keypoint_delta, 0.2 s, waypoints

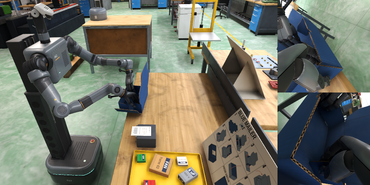R -55 799 1093, 44 86 -27, 50 1 87, 0, tips 15 40 122, 24 54 124, 6 52 124, -13 51 120. L -84 802 1327, 32 95 4, 17 -10 98, 28, tips 18 -35 122, 27 -80 125, 6 -78 125, -15 -79 121. Base. Camera 843, -2 53 85, 100 4 0

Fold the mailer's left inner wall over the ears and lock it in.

R502518498494503500494503500t506532483i499482491m500490495r500498499 L503502501497502484503498518t500495499i500505500m500503500r500502500 B500500500
